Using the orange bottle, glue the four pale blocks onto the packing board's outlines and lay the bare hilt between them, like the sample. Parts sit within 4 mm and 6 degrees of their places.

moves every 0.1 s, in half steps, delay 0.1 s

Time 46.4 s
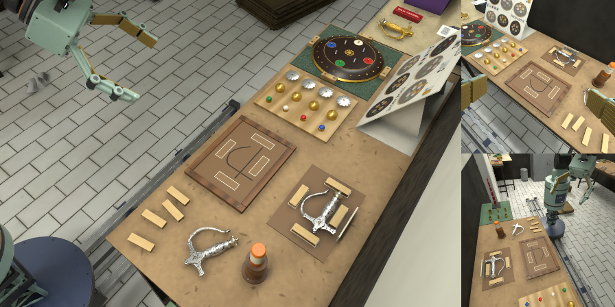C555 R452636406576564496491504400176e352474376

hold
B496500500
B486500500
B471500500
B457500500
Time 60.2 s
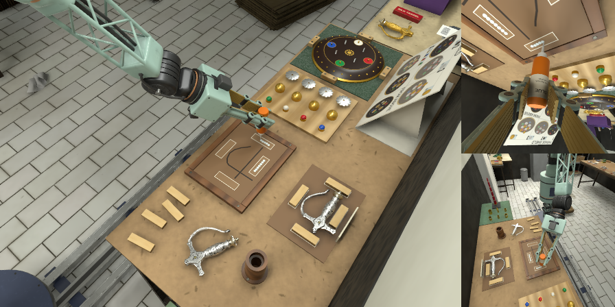C555 R525691418577562514483500598031e401543370

R472482517
R464482510
R453488502
R441496487
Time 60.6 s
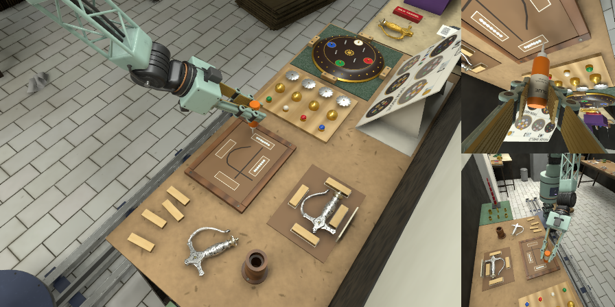C555 R518688421577562514483500598031e397539373

R435498478500500502500
R438504471
R448512470
R466518474
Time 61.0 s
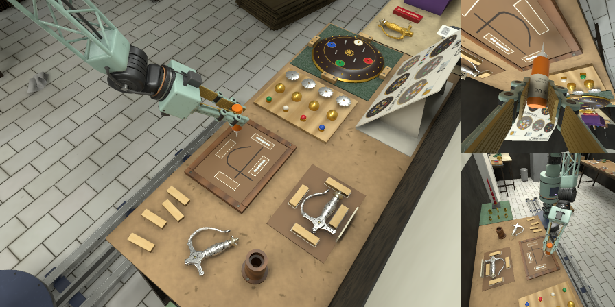C555 R505688417577562514482500598031e392533373

R478520478
R484516479
R482506476
R482498474
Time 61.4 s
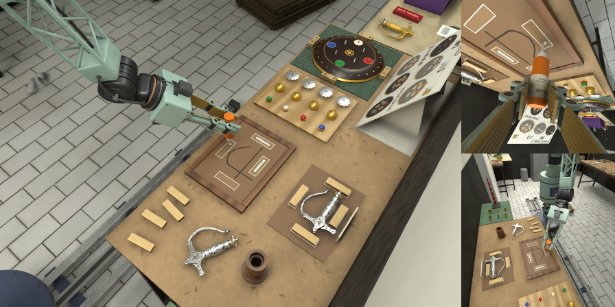C555 R500691412577562514482500598031e392532372

R480500474
R480500474
R481500472
R482490474
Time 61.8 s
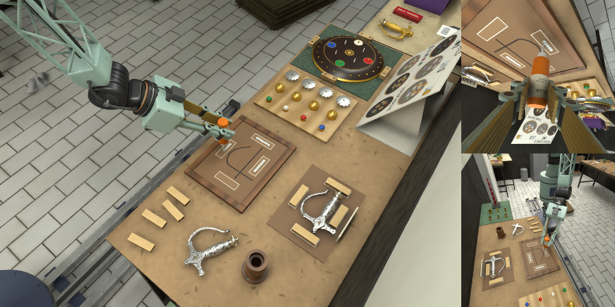C555 R496691407577562514482500598031e391530370

R481482470
R483480450500500502500
R485490426
R497500414
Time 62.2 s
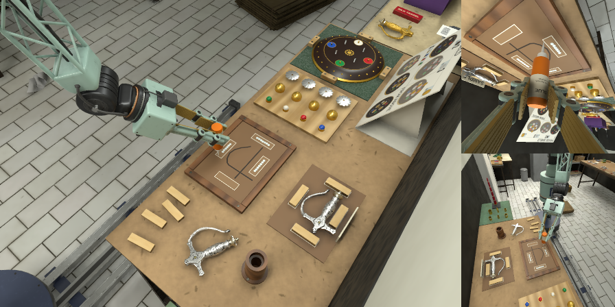C555 R492688398577563514482500598031e390525365

R508508420
R519518442
R520520469
R521514484
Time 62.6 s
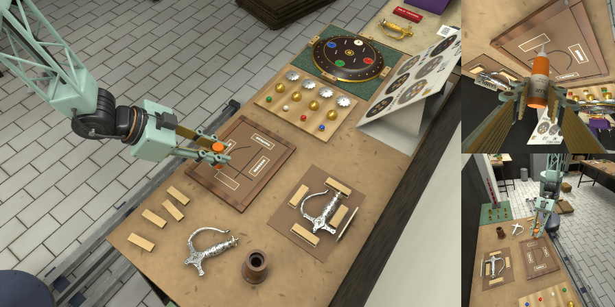C555 R494690384576563515482499598031e395524355

R524504482
R526498480
R524498480
R524500480
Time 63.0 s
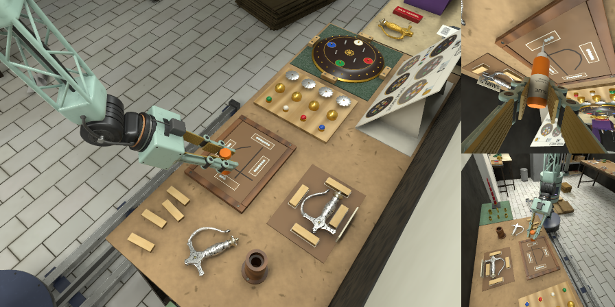C555 R499691380576563514482499598031e398526352

R526498478
R526490478
R524480480
R514472478
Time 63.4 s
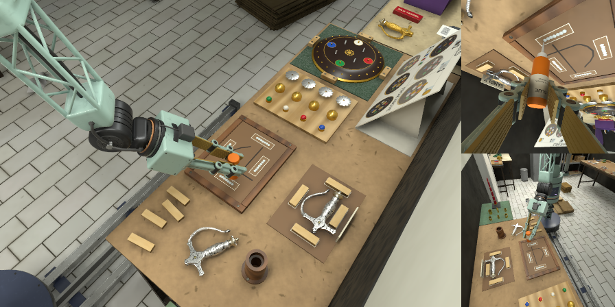C555 R504690376576563514482500598031e400526348

R509468471
R508452455
R511438439
R516430424
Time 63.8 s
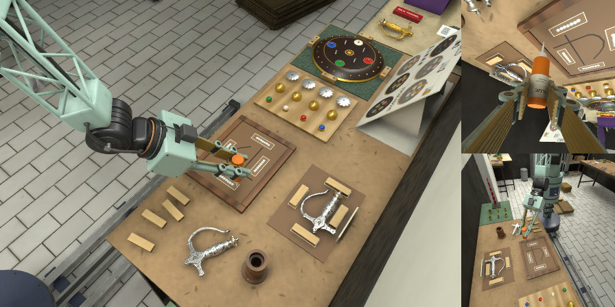C555 R507681368577563514482500598031e398521342

R517430416
R521440406
R520454398
R524470392
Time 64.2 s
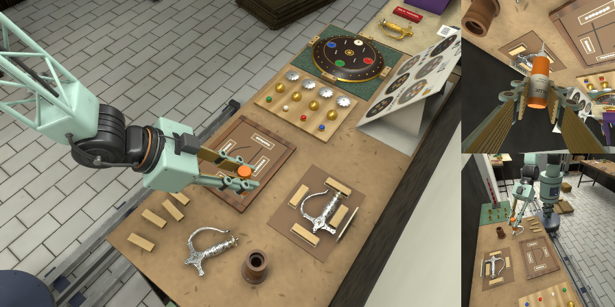C555 R510668350576563514482499598031e393511327

R522480390
R522486390
R522494392498502498500
R519514406
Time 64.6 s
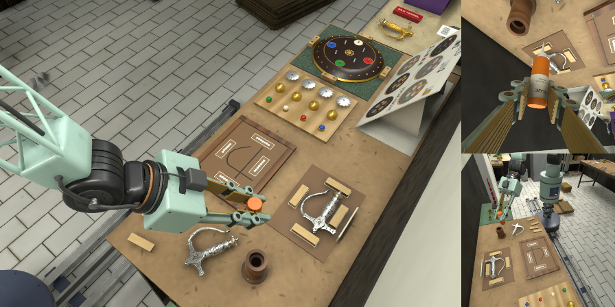C555 R515664327576563514482499598031e393507311

R515538430
R509550463
R502540486
R498524500
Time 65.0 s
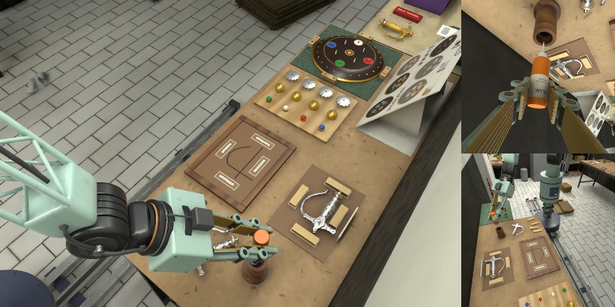C555 R517671314577563514482499598031e398512301

R500508502
hold
hold
R500500500500500502500
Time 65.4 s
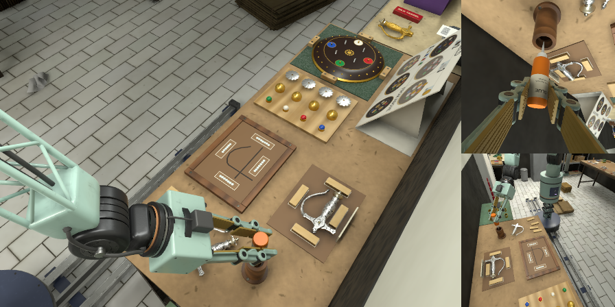C555 R517673315577562514483500598031e400514301

hold
R500508500
R500522500
R500538500
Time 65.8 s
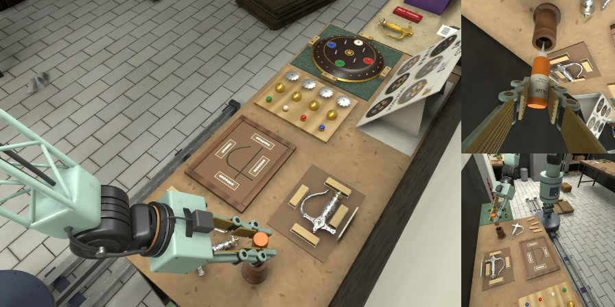C555 R517674315577563514483500598031e400514301

R498550500
R498550500
R500542500
R500534500
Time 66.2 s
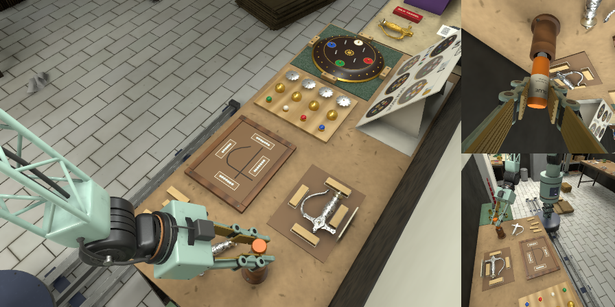C555 R517684315576563514483500598031e406521302

R500530500
R498524500500500500519
R500510500
hold
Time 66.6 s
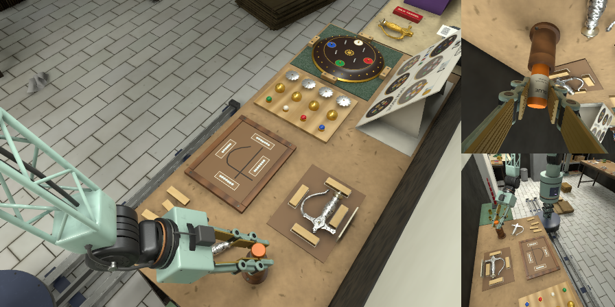C555 R517689315577563514483500598031e410526302

R500500500
hold
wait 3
R486496498
R470492495
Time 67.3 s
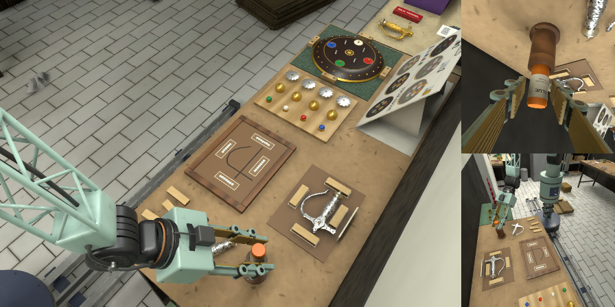C555 R517689315577563514483500598050e410525302

R445484492
R428480491500498500540
R413486507500490500500
R410500526500482500500
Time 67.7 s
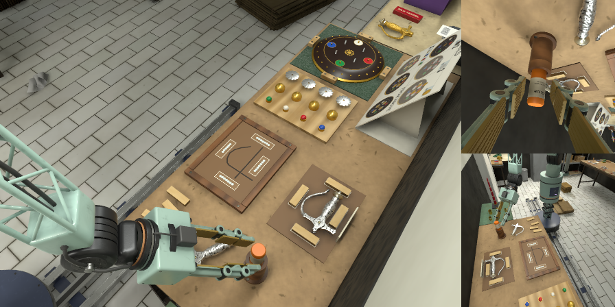C555 R507687313577563514482500598051e406521301

R414516547500472502500
R422524561502464502500
R427528568502462502500
R426530570502462502500
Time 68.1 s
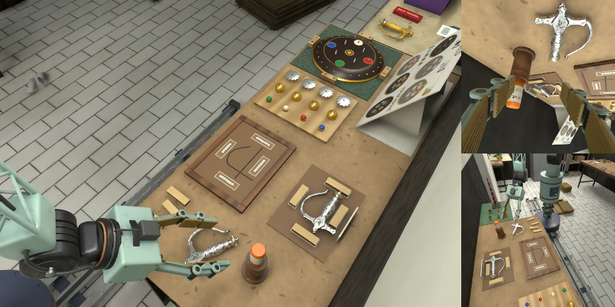C555 R489688321574563526466501594090e404519299

R426528570502460502500
R427530568504460503500
R425532568504464503500
R427536568502468502500
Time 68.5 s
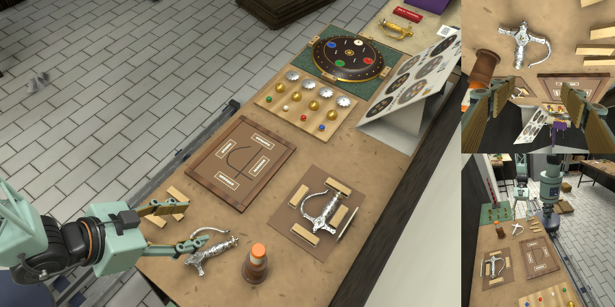C555 R474694336564563543443501582090e407523299

R433542565502476502500
R441542556504484503500
R456534541
R473524526
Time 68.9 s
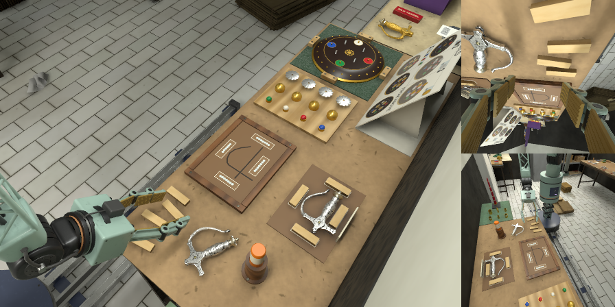C555 R460702349556564553431501573090e412530304

R485514514
hold
hold
R500498500
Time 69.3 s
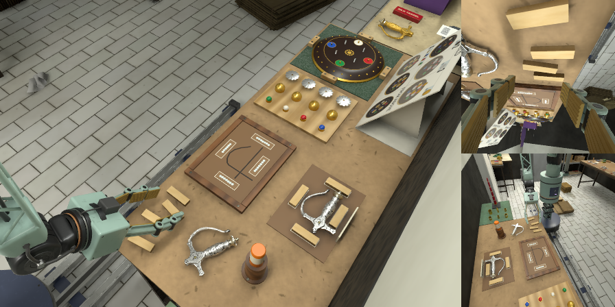C555 R456705352556563554430500572090e415533307

hold
hold
hold
R500500502
hold
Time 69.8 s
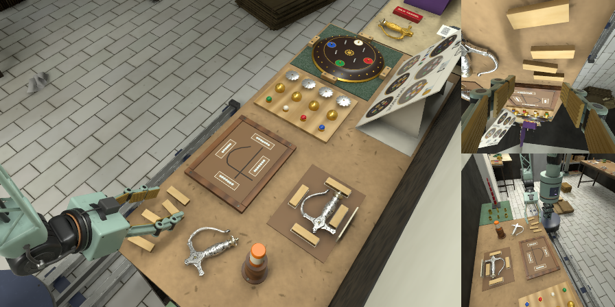C555 R456705352555563554430499572090e415533307

hold
hold
R507510505
R512520510
R514532513
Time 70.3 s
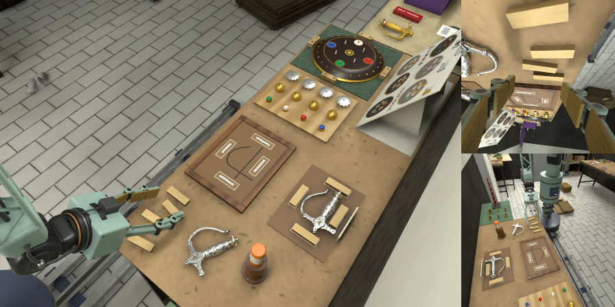C555 R457705352555563554430499572090e415534307

R510536510
R507536505
R504530503498502500477
R500518500
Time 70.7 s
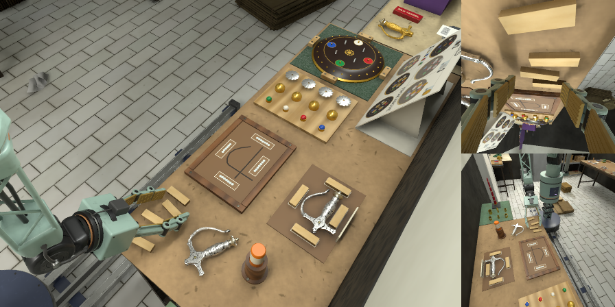C555 R459712355555563555430499571090e419541309

hold
R498500500500500500500
hold
hold
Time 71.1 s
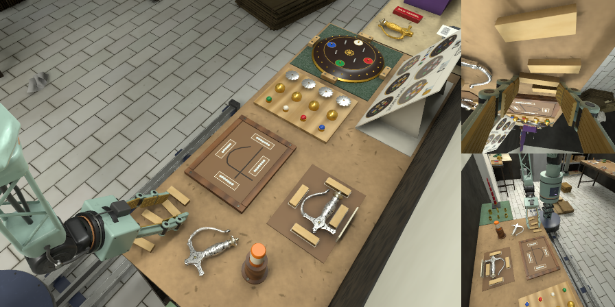C555 R459714355555564554431500572073e421543310

hold
R502500500500500500492
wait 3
R498486500
R500466500
R505440505500504500500
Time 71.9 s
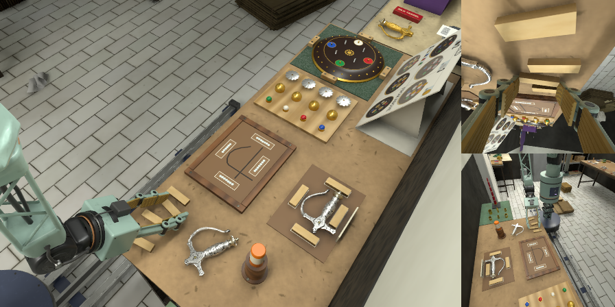C555 R459714355556563554431500572073e420542310

R516428511500510500500
R535444523500522500500
R550470529500532500500
R558494537498538498500
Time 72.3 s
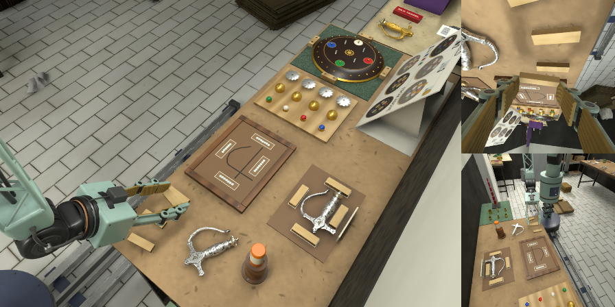C555 R462701357559564550436499577073e411529315

R559500535496540497500
R558502537496542497500
R558502537498542500500
R556500537498542498500
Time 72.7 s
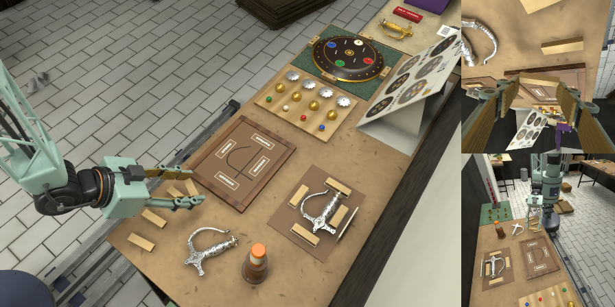C555 R475700364569564533458499591073e407529334

R557500535496542497500
R554502536496542497500
R554502536498542500500
R554502536498540500500
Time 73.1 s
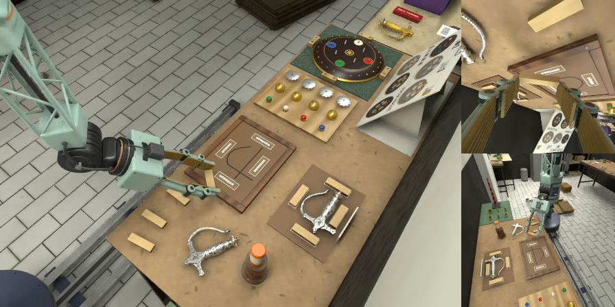C555 R487700371576563513484499599073e402530352

R552502536498538500500
R550502536498536500500
R551502534498536498500
R551502532498536498500
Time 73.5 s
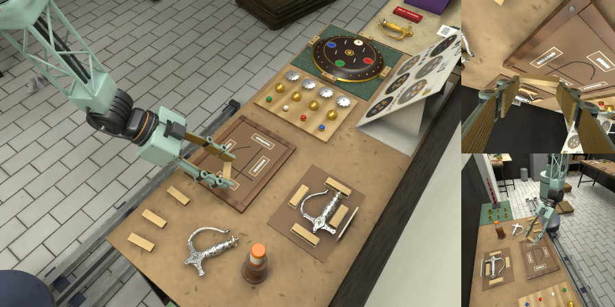C555 R498700379576564492511499599073e398535366

R551504532498534498500
R551504534498534498500
R551504534498534498500
R551512534498534498500
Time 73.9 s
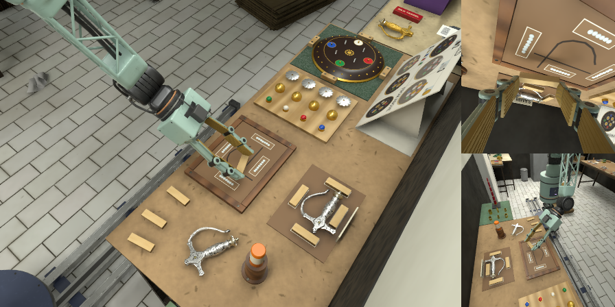C555 R509700386572564472536500593073e398544376

R551522532500534498500
R544528526501528496500
R533526518499518496500
R518516511499510496500
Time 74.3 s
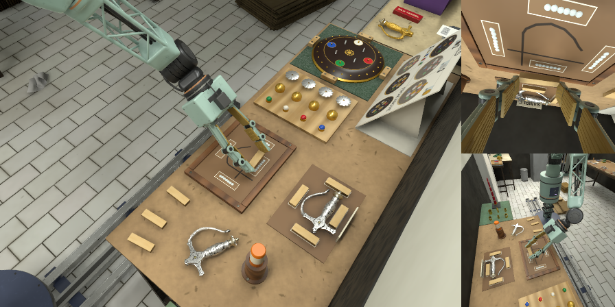C555 R519704392561565455558501581073e402561385

R507510505
hold
hold
R500500498
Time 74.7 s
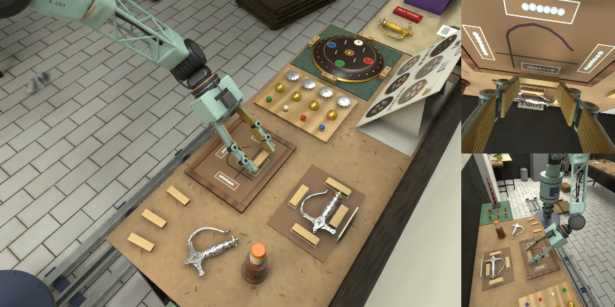C555 R521706394561563452562500578073e404567387

hold
hold
hold
hold
R502514500
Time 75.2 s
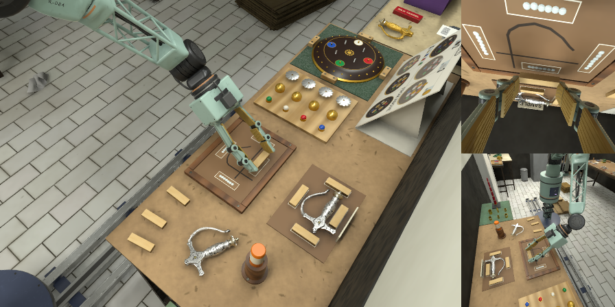C555 R521706394560564452562500578073e404567387

R502526500
R502530498500500498500
R500520500
R500510502
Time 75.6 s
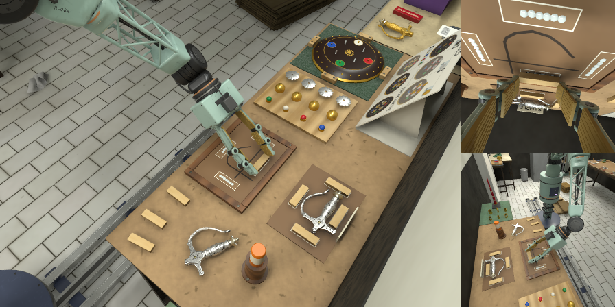C555 R522711393560563452562500578073e405571387

hold
hold
R500500500500500500500
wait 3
R500500500500500500511
hold
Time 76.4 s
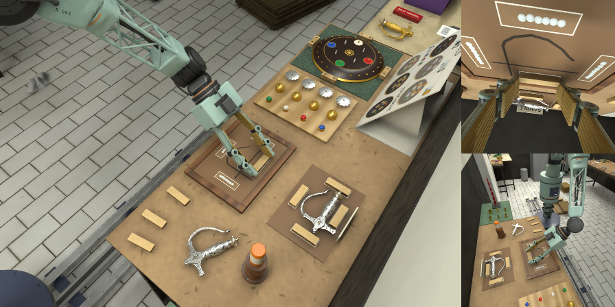C555 R522711394561563452562500578073e405571388

hold
hold
R500494500
R500480500
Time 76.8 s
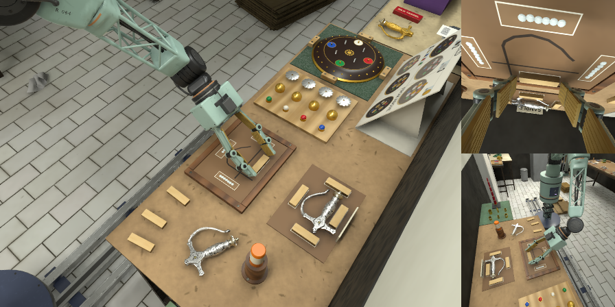C555 R522711394561563452562500578084e405571388

R492462499500500502460
R473442491500500502460
R448440483502500500460
R420460471500502500460
